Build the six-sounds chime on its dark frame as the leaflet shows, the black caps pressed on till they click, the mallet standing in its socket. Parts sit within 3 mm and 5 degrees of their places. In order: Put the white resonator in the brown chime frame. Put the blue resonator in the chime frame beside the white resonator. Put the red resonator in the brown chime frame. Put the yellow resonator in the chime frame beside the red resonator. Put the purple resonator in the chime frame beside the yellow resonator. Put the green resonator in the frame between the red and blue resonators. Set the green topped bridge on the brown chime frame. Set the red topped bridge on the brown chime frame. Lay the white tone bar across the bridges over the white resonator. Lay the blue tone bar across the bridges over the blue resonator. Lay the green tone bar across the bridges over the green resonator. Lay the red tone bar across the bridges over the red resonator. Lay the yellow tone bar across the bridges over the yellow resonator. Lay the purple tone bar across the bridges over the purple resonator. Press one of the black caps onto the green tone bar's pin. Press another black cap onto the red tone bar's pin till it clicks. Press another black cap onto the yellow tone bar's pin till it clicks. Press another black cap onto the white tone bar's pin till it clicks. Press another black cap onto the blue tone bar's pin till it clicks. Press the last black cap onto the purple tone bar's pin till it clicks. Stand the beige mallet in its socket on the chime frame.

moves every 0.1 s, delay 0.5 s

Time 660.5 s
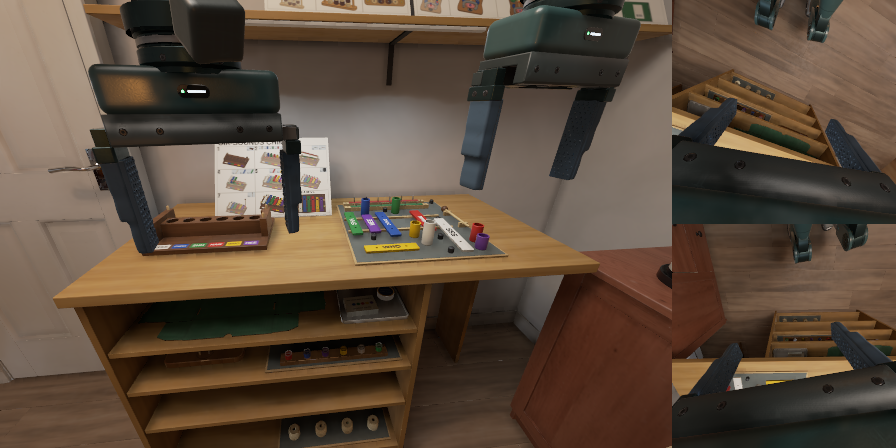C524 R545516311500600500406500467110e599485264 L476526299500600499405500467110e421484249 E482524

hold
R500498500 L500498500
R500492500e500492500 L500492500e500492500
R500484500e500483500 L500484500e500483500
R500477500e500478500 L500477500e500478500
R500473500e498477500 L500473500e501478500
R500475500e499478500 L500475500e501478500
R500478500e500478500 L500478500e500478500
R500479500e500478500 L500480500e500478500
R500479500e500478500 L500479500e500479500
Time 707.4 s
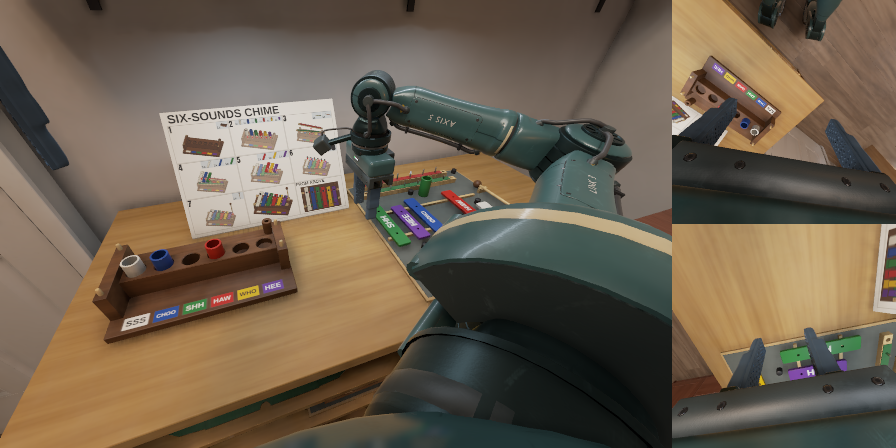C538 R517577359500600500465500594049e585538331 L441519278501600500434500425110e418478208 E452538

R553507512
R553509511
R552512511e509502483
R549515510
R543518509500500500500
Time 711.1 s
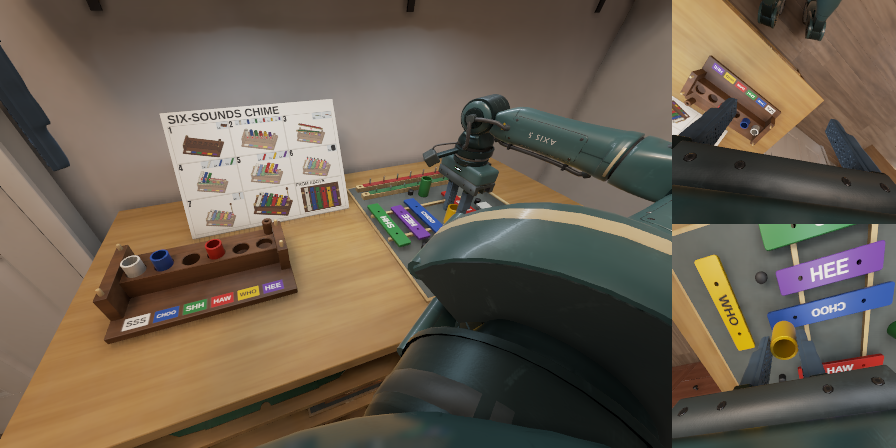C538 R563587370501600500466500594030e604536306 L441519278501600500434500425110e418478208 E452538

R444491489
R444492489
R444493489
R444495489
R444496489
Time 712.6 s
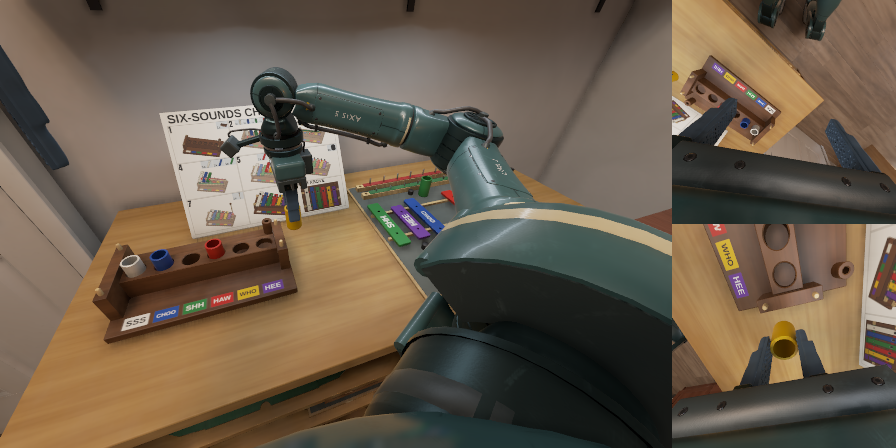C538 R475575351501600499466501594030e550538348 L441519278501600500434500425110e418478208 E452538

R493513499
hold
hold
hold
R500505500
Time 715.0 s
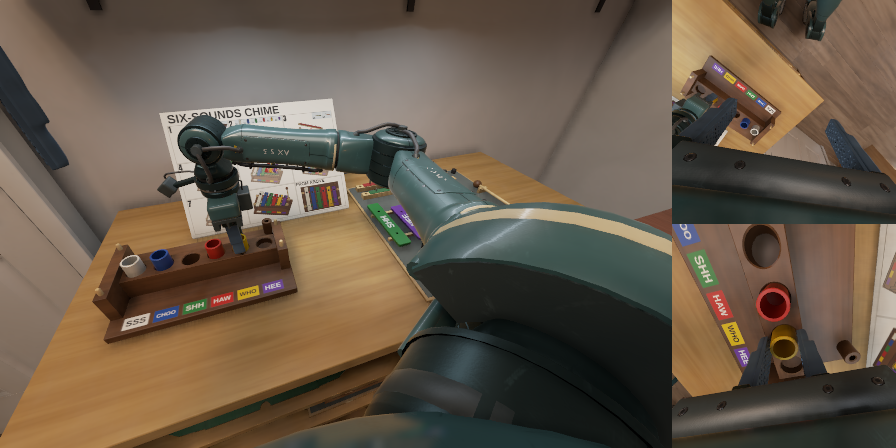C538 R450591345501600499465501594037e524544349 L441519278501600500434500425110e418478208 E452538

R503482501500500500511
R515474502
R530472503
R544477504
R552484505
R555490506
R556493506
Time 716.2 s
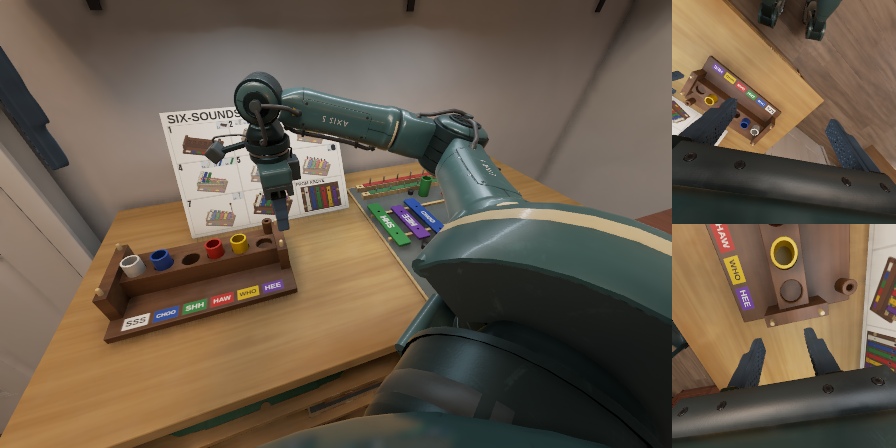C538 R475576348500600500465500594049e545539349 L441519278501600500434500425110e418478208 E452538

R557501506
R557501505
R556502505
R556503505e534501461
R556503505
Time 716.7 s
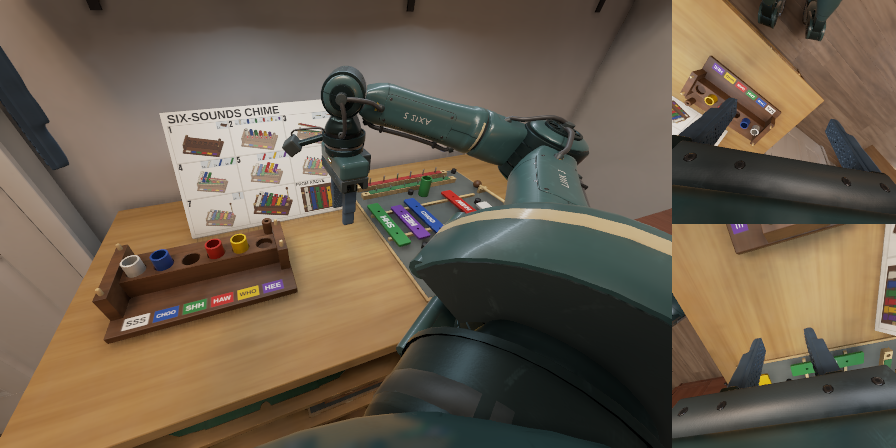C538 R505575352500600500466500594049e574539339 L441519278501600500434500425110e418478208 E452538

R556503506
R557504505
R556505505
R556505505e513492467
R556506505e510492471
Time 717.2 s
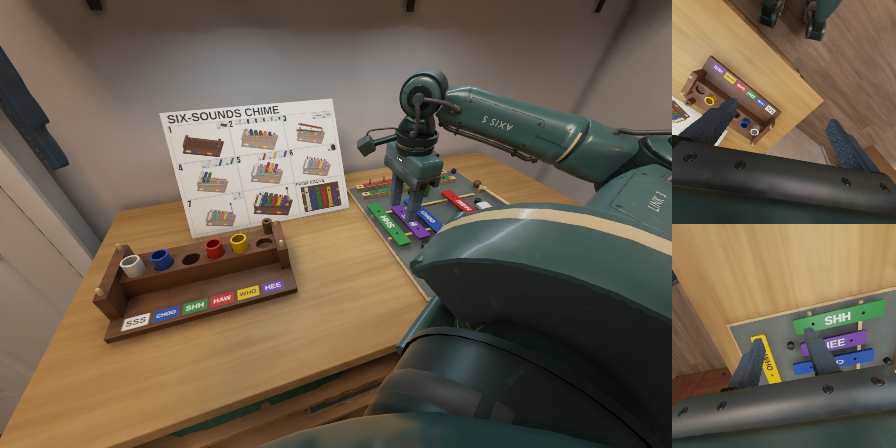C538 R535576355500600500466500594049e596537319 L441519278501600500434500425110e418478208 E452538

R556506505
R556507506
R556508505
R555508505
R555509505e502504492
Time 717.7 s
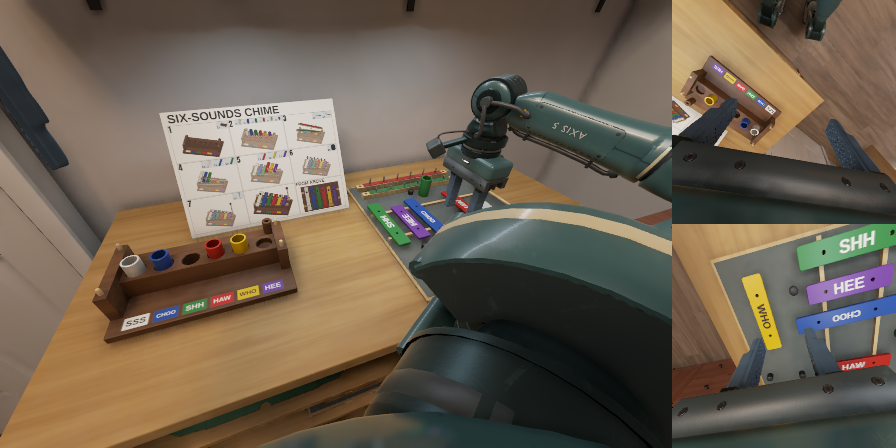C538 R565578358500600500466500594049e607535299 L441519278501600500434500425110e418478208 E452538

R555510505
R554512505
R552514505
R548516505
R535518504e499509509
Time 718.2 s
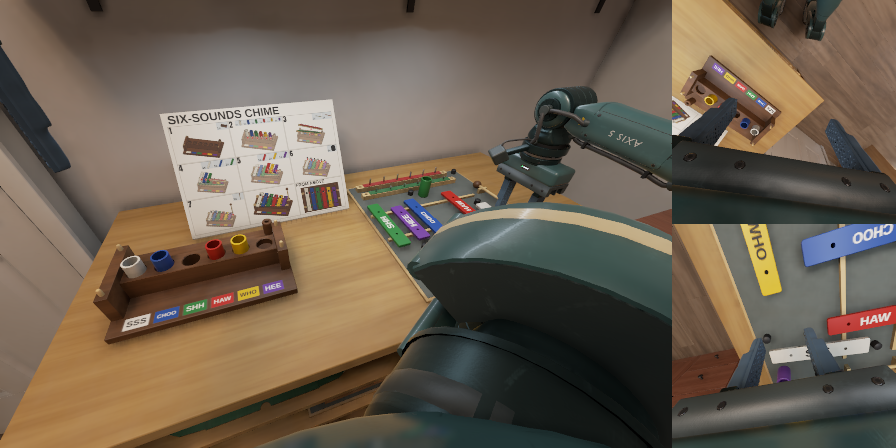C538 R595583362500600500466500594049e610534289 L441520278501600500434500425110e418478208 E452538

R520517503 Le501502500
R508511502
hold
hold
hold
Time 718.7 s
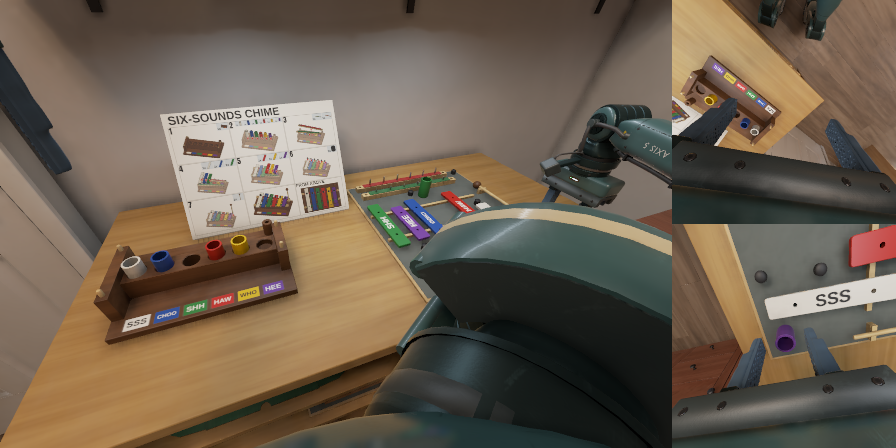C538 R620589364500600500466500594049e610536290 L441520278501600500434500425110e418478208 E452538

hold
hold
R500504501499500500500
R499508501
R499512502
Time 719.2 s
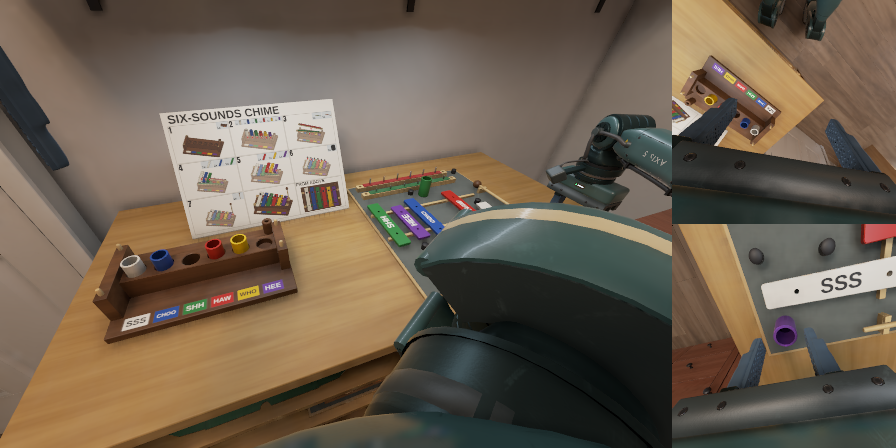C538 R626593365500600500466500594049e610539291 L441519278501600500434500425110e418478208 E452538

R500514501
R500512500
R500509500
R500505500
hold
hold
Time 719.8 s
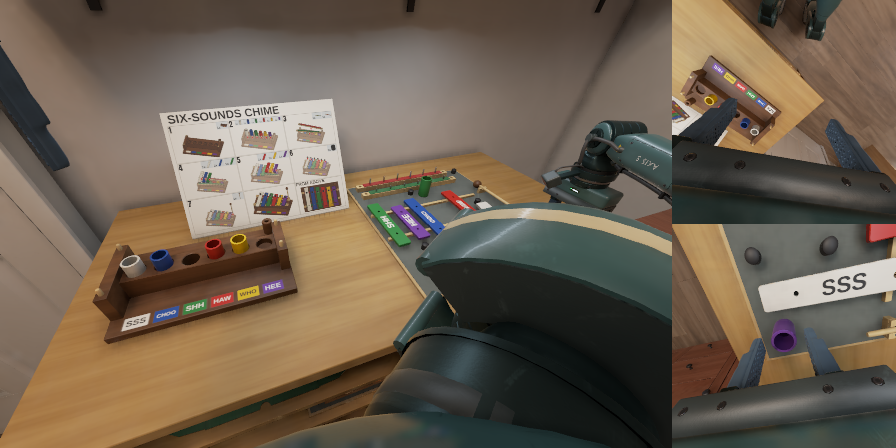C538 R625597366500600500466501594049e610540292 L441519278501600500434500425110e418478208 E452538

R500500500500500501475
hold
hold
hold
hold
hold
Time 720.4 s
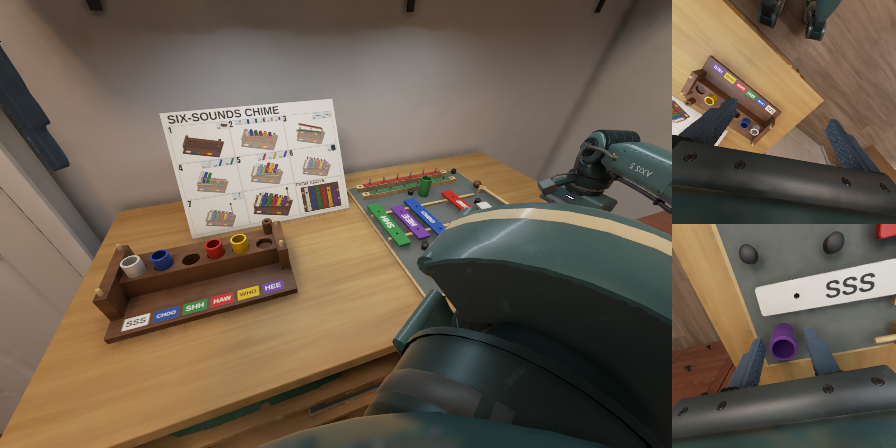C538 R625601366500600500466500594049e610541293 L441519278501600500434500425110e418478208 E452538

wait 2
R498490499
R493481499
R478477498
R462479497
R452482496
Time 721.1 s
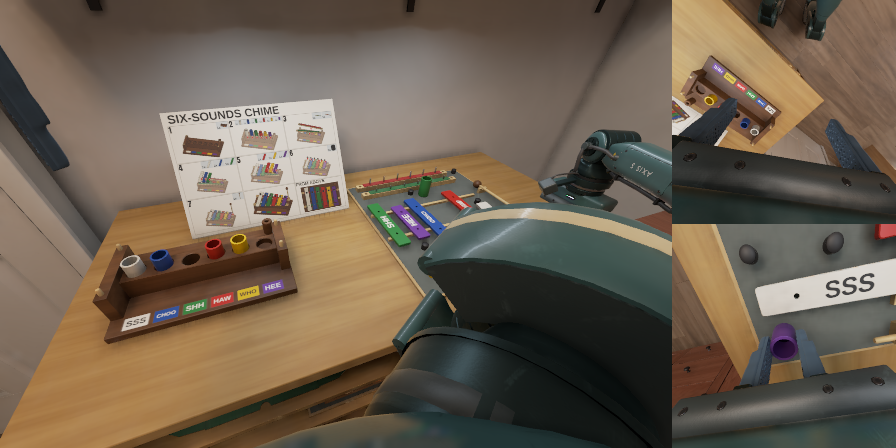C538 R625601366499600500466500594030e610541293 L441519278501600500434500425110e418478208 E452538

R447484496
R445486496e500497499
R445487496e499499504
R444488496e498501509
R444489496e497501513
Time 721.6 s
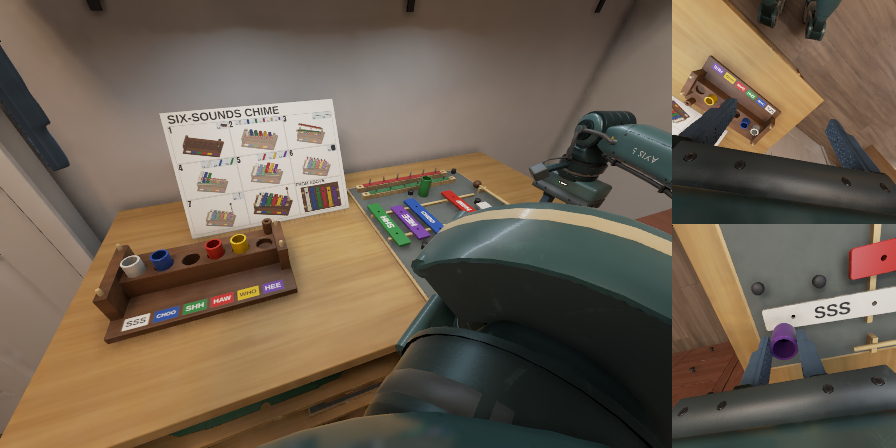C538 R614591364500600500466500594030e610537290 L441519278501600500434500425110e418478208 E452538

R444490496
R444491496
R444492496
R444492496
R444492496e486503533
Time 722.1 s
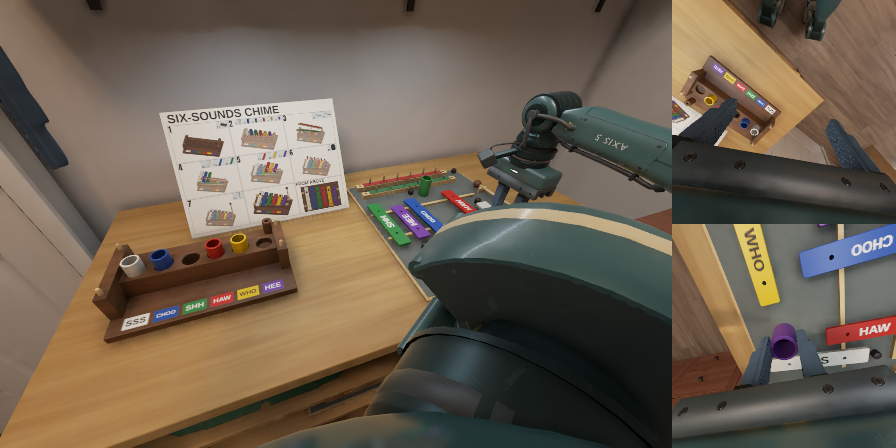C538 R585584362500600499466500594030e610535291 L441519278501600500434500425110e418478208 E452538

R444493496e483504535
R443493496e480503537
R444494495e475503539
R443494496e471504540
R444495495
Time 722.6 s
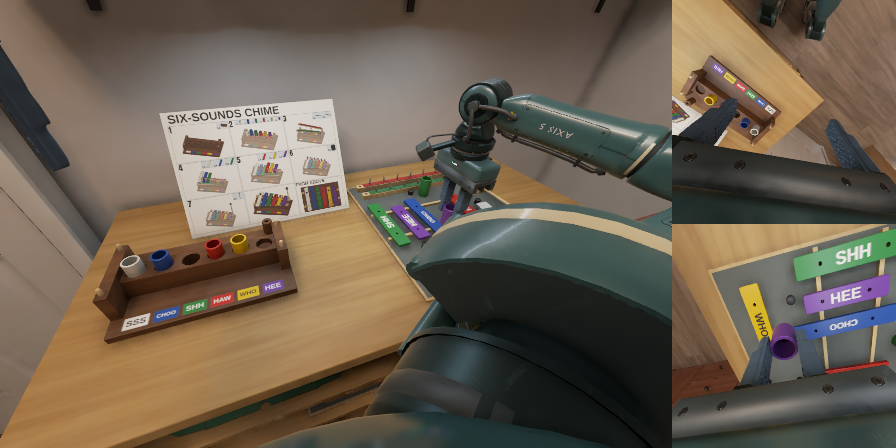C538 R555579359500600499466501594030e606534302 L441519278501600500434500425110e418478208 E452538

R443496496
R443497496
R443498495
R444498495
R444499495
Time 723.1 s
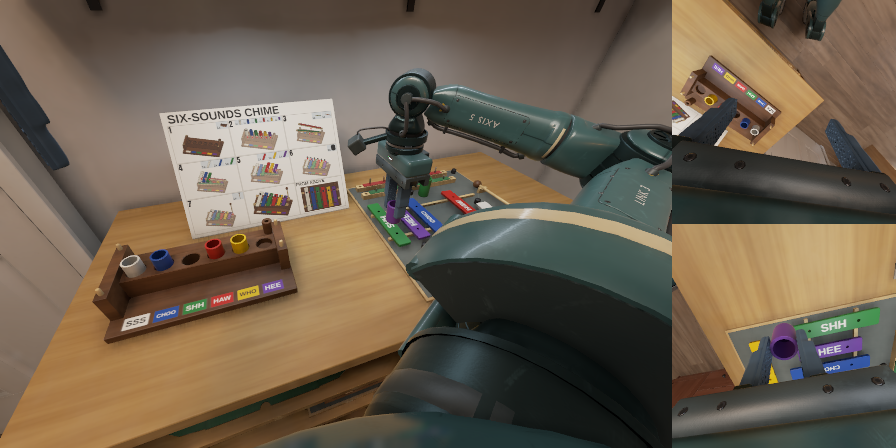C538 R525576356500600499466501594030e594536322 L441519278501600500434500425110e418478208 E452538

R444501496e449501522
R444503495
R444505495501500501500
R447511496
R453517497
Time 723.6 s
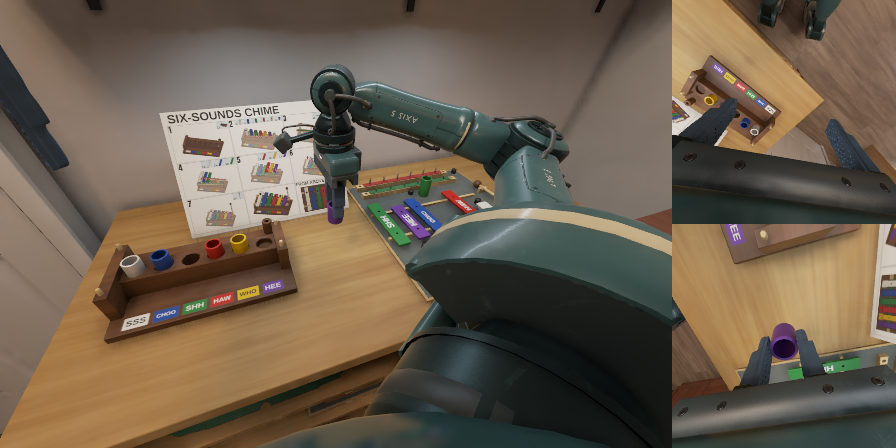C538 R499574353500600498466502594030e570540341 L441519278501600500434500425110e418478208 E452538

R470522498
R487523499
R497515500
hold
hold
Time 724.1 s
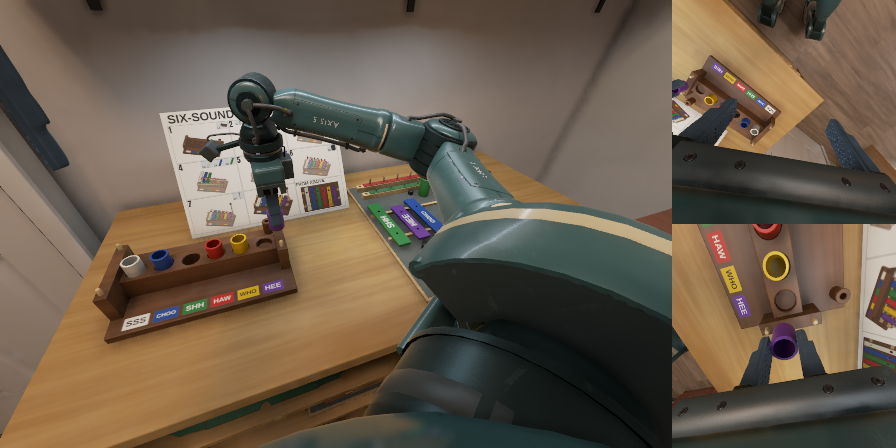C538 R466578350500600498466501594030e542541349 L441519278501600500434500425110e418478208 E452538

hold
R501504500
R501508500
R501511501
R501512501
R500510500
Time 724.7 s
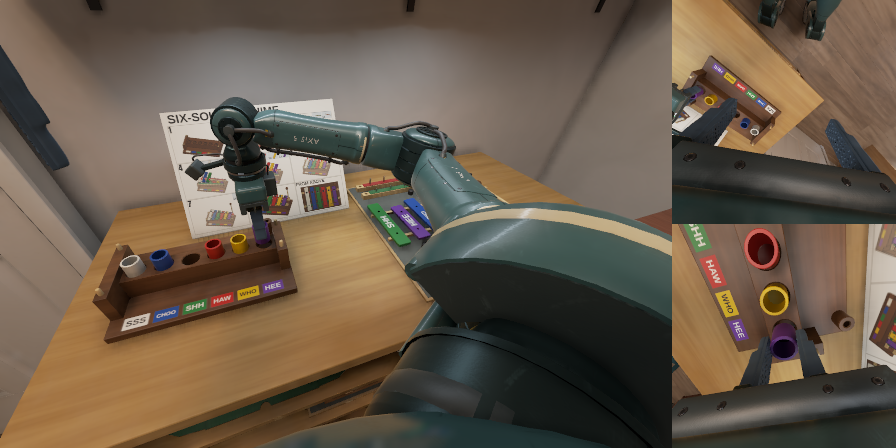C538 R461585349499600499466501594030e535544349 L441519278501600500434500425110e418478208 E452538

R500508500
R500504500
hold
hold
R500500500
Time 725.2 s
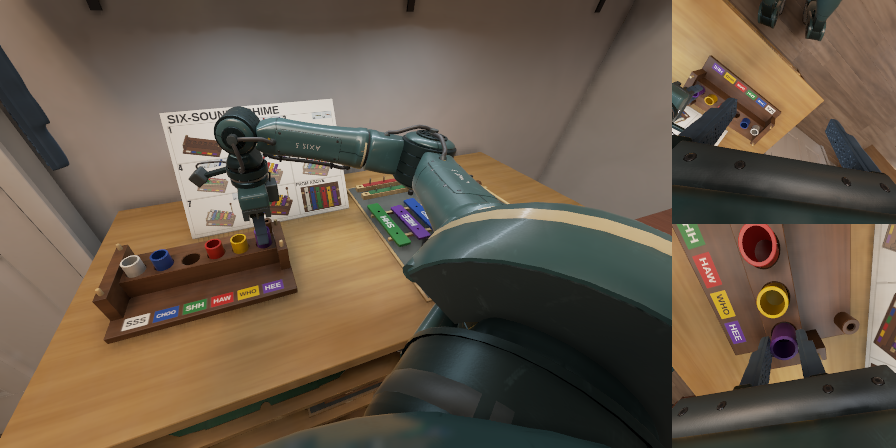C538 R461589349499600499466501594030e536546349 L441519278501600500434500425110e418478208 E452538

hold
hold
hold
R500500500500500500510
R500500500500500500508
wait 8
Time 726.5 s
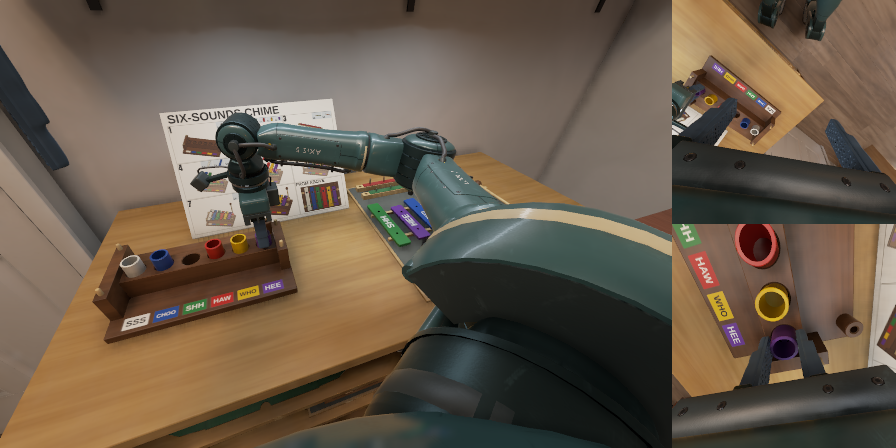C538 R461591349499600499466501594030e536546349 L441519278501600500434500425110e418478208 E452538

R500490500
R500479500
R500473500
R500474500
R500483500
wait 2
